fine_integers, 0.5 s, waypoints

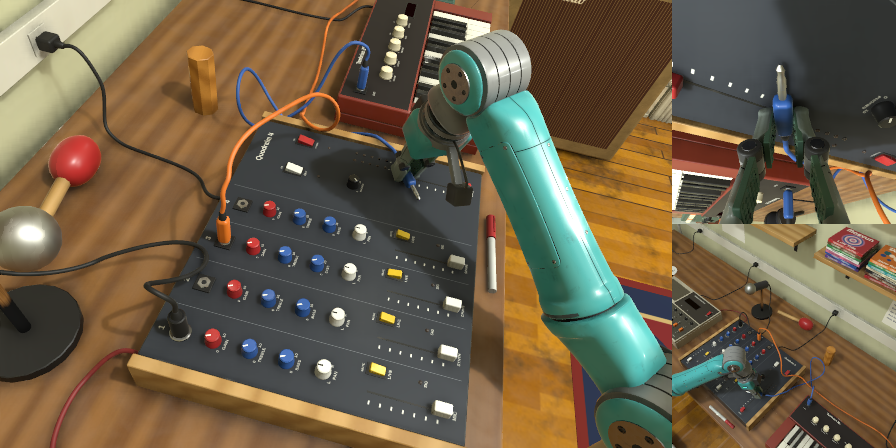R 768 -458 73, 17 -29 -94, 86 51 0, 14. Camera 808 95 576, 6 -64 -77, -97 -23 12
76804,-45804,7332,14005,24573,-2467,1408

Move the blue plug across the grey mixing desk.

79920,-46173,9790,18081,22505,-2678,0
